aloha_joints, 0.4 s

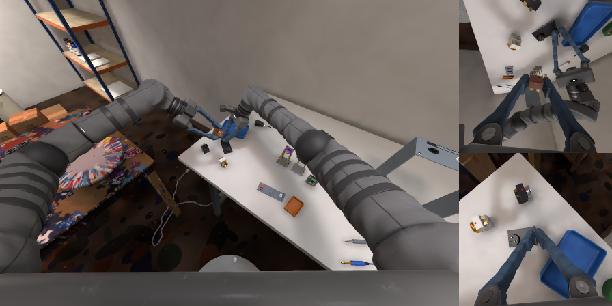R joints 67 3 -59 37 109 -95 -55, 666 18 33, -9 46 -88, 95 31 7, 1. L joints 67 39 -69 86 134 -75 117, 575 51 165, -4 -76 -65, 88 -33 33, 29. Camera 96 0 621, 63 0 -78, 0 -100 0
[1.175, 0.678, -1.210, 1.507, 2.334, -1.315, 2.045, 0.23, 1.167, 0.051, -1.037, 0.642, 1.907, -1.660, -0.965, 0.01]

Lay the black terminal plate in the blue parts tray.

[1.143, 0.647, -1.196, 1.482, 2.330, -1.283, 2.007, 0.00, 1.134, 0.233, -0.994, 1.001, 1.945, -1.607, -0.780, 0.00]
